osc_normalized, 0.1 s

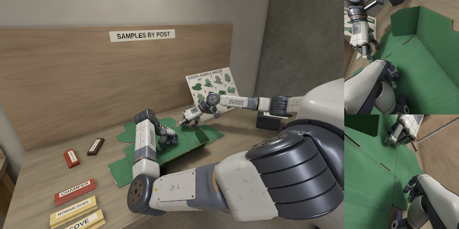R 697 -46 6, 36 6 -93, 21 97 14, 29, tips 16 17 107, 16 77 108, 6 44 74, -10 41 66, -21 39 59. L 596 143 -3, 2 2 -100, -15 99 1, 24, tips 12 -20 106, 17 -74 105, 6 -44 73, -10 -41 65, -21 -39 58. Base. Camera -16 465 508, 78 -45 -43, -52 -86 -5

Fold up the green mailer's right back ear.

[0.003, 0.022, -0.005, 0.000, 0.000, 0.000, 0.40, 0.000, 0.000, 0.000, 0.000, 0.000, 0.000, 0.000, 0.000, 0.000, 0.000, 0.000, 0.000, 0.000, 0.000, 0.000, 0.000, 0.000, 0.000, 0.000, 0.000, 0.000, 0.43, 0.000, 0.000, 0.000, 0.000, 0.000, 0.000, 0.000, 0.000, 0.000, 0.000, 0.000, 0.000, 0.000, 0.000, 0.000, 0.000, 0.000, 0.000]
